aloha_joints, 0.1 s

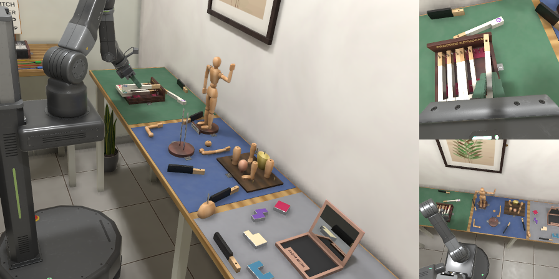R joints -39 45 126 -123 32 -12, 428 218 90, 61 -8 -79, -13 -99 0, 11. Torso joints 521. Base. Camera -211 -1418 799, 48 73 -48, 86 -49 13
[-0.684, 0.777, 2.204, -2.153, 0.564, -0.216, 0.10, 0.521, 0.000, 0.000, 0.000]

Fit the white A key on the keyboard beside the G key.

[-0.649, 0.814, 2.167, -2.296, 0.540, -0.198, 0.00, 0.521, 0.000, 0.000, 0.000]
